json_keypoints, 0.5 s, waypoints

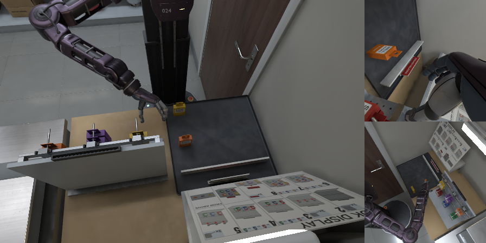R 528 -156 1112, 71 -3 -71, 4 100 -1, 62, tips 13 2 105, 18 77 105, 4 77 105, -11 77 102, -23 78 91. Base. Camera 887 -150 1768, -44 13 -89, 21 98 4
{"arm": {"points": [442.9, -152.5, 1197.2, 525.9, -197.4, 1112.5, 529.3, -115.3, 1112.0], "thumb": [13.0, 2.1, 104.8], "index": [17.8, 77.0, 105.5], "middle": [3.5, 76.8, 105.4], "ring": [-10.6, 77.2, 101.9], "little": [-23.1, 78.0, 90.6]}, "base": [0.0, 0.0, 0.000]}

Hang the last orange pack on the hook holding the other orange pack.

{"arm": {"points": [463.5, -32.1, 1089.0, 549.3, -76.2, 1006.7, 552.3, 5.6, 1006.7], "thumb": [13.0, 1.9, 104.8], "index": [17.8, 77.7, 105.4], "middle": [3.5, 76.7, 105.4], "ring": [-10.6, 77.3, 101.9], "little": [-23.1, 77.6, 91.1]}, "base": [0.2, 0.1, 0.000]}
